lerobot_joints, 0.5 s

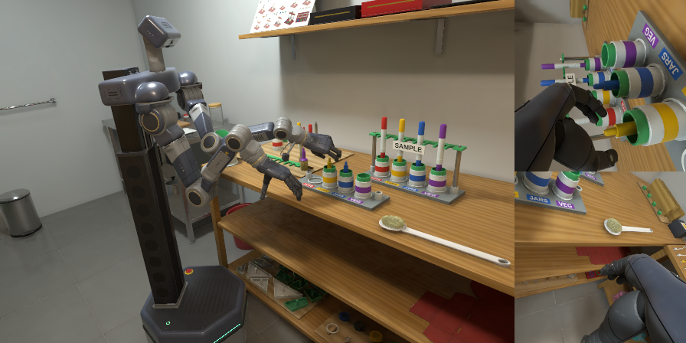R joints 12 26 15 109 10 -101 -22, 481 -322 130, 0 0 -100, 100 0 0, 96, tips 15 -12 123, 21 106 124, 4 106 125, -13 107 122, -28 104 102. L joints -54 57 48 57 -67 -46 -26, 681 -16 144, 45 58 -68, -82 57 -6, 45, tips 14 -16 125, 23 -77 126, 6 -76 126, -10 -40 59, -22 -39 55. Torso joints 574. Base. Camera 520 -1315 602, -10 93 -36, 99 7 -9
{"right_j1.pos": 11.7, "right_j2.pos": 26.2, "right_j3.pos": 14.7, "right_j4.pos": 108.8, "right_j5.pos": 9.5, "right_j6.pos": -100.6, "right_j7.pos": -22.2, "right_grip.pos": 100, "right_thumb_x.pos": 14.9, "right_thumb_y.pos": -12.0, "right_thumb_z.pos": 123.1, "right_index_x.pos": 21.1, "right_index_y.pos": 105.6, "right_index_z.pos": 124.2, "right_middle_x.pos": 3.9, "right_middle_y.pos": 106.3, "right_middle_z.pos": 125.3, "right_ring_x.pos": -12.6, "right_ring_y.pos": 106.7, "right_ring_z.pos": 121.6, "right_little_x.pos": -28.2, "right_little_y.pos": 104.4, "right_little_z.pos": 102.2, "left_j1.pos": -54.4, "left_j2.pos": 57.3, "left_j3.pos": 48.2, "left_j4.pos": 57.3, "left_j5.pos": -67.2, "left_j6.pos": -46.0, "left_j7.pos": -26.3, "left_grip.pos": 47, "left_thumb_x.pos": 14.2, "left_thumb_y.pos": -16.3, "left_thumb_z.pos": 124.8, "left_index_x.pos": 23.1, "left_index_y.pos": -77.1, "left_index_z.pos": 125.9, "left_middle_x.pos": 5.8, "left_middle_y.pos": -76.3, "left_middle_z.pos": 125.5, "left_ring_x.pos": -9.8, "left_ring_y.pos": -40.4, "left_ring_z.pos": 59.1, "left_little_x.pos": -22.0, "left_little_y.pos": -39.4, "left_little_z.pos": 54.7, "t1.pos": 573.6, "forward.pos": 0.0, "left.pos": 0.0, "turn_left.pos": 0.0}

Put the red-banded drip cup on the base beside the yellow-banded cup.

{"right_j1.pos": 11.7, "right_j2.pos": 26.3, "right_j3.pos": 14.7, "right_j4.pos": 108.8, "right_j5.pos": 9.5, "right_j6.pos": -100.6, "right_j7.pos": -22.2, "right_grip.pos": 100, "right_thumb_x.pos": 14.9, "right_thumb_y.pos": -12.0, "right_thumb_z.pos": 123.1, "right_index_x.pos": 21.1, "right_index_y.pos": 105.6, "right_index_z.pos": 124.2, "right_middle_x.pos": 3.9, "right_middle_y.pos": 106.3, "right_middle_z.pos": 125.3, "right_ring_x.pos": -12.6, "right_ring_y.pos": 106.7, "right_ring_z.pos": 121.6, "right_little_x.pos": -28.2, "right_little_y.pos": 104.3, "right_little_z.pos": 102.2, "left_j1.pos": -56.9, "left_j2.pos": 60.6, "left_j3.pos": 53.1, "left_j4.pos": 76.4, "left_j5.pos": -60.4, "left_j6.pos": -56.8, "left_j7.pos": -42.9, "left_grip.pos": 75, "left_thumb_x.pos": 15.2, "left_thumb_y.pos": -3.3, "left_thumb_z.pos": 124.8, "left_index_x.pos": 23.9, "left_index_y.pos": -90.7, "left_index_z.pos": 125.1, "left_middle_x.pos": 5.7, "left_middle_y.pos": -90.3, "left_middle_z.pos": 125.4, "left_ring_x.pos": -9.8, "left_ring_y.pos": -41.1, "left_ring_z.pos": 65.2, "left_little_x.pos": -21.4, "left_little_y.pos": -39.3, "left_little_z.pos": 58.7, "t1.pos": 573.5, "forward.pos": 0.0, "left.pos": 0.0, "turn_left.pos": 0.0}
